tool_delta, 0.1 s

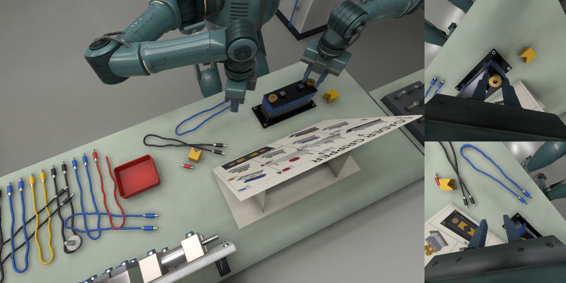R 48 520 355, 0 100 -1, 18 1 98, 35. L 292 555 453, 0 100 0, 84 0 -55, 30. Base. Camera 667, -3 91 41, 100 4 0

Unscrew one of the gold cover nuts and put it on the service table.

R500500500 L500500500500500524500 B500500500
